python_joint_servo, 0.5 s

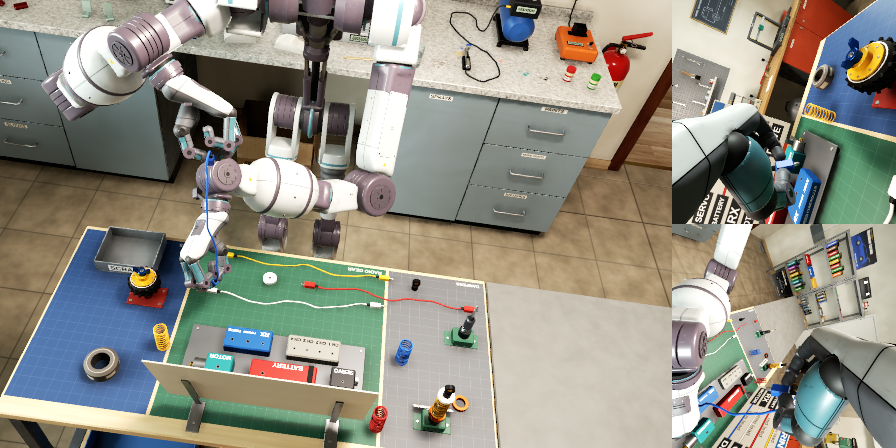R joints 72 45 -30 116 92 -84 -56, 626 -135 476, 56 14 -82, -25 97 0, 2, tips 24 41 133, 27 71 136, 9 55 85. L joints 46 2 -54 101 -18 -90 14, 680 -133 138, 37 43 -82, -87 47 -15, 2, tips 24 -41 134, 27 -74 136, 9 -54 93. Torso joints 548. Base. Camera 1475 116 1293, -67 0 -74, -10 99 10
right.servo_j([1.262, 0.778, -0.531, 2.017, 1.605, -1.460, -0.985])
right.gripper.move(0.002)
right.move_thumb(0.024, 0.041, 0.133)
right.move_index(0.027, 0.071, 0.136)
right.move_middle(0.009, 0.055, 0.085)
left.servo_j([0.804, 0.033, -0.938, 1.760, -0.310, -1.568, 0.241])
left.gripper.move(0.002)
left.move_thumb(0.024, -0.041, 0.134)
left.move_index(0.027, -0.074, 0.136)
left.move_middle(0.009, -0.054, 0.093)
torso.move(0.548)
base.move(0.000, 0.000, 0.000)

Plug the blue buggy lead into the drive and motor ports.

right.servo_j([1.238, 0.769, -0.544, 2.012, 1.538, -1.416, -1.002])
right.gripper.move(0.000)
right.move_thumb(0.024, 0.043, 0.133)
right.move_index(0.027, 0.068, 0.135)
right.move_middle(0.009, 0.055, 0.084)
left.servo_j([0.805, 0.033, -0.938, 1.757, -0.309, -1.566, 0.241])
left.gripper.move(0.000)
left.move_thumb(0.025, -0.043, 0.132)
left.move_index(0.028, -0.069, 0.134)
left.move_middle(0.009, -0.053, 0.089)
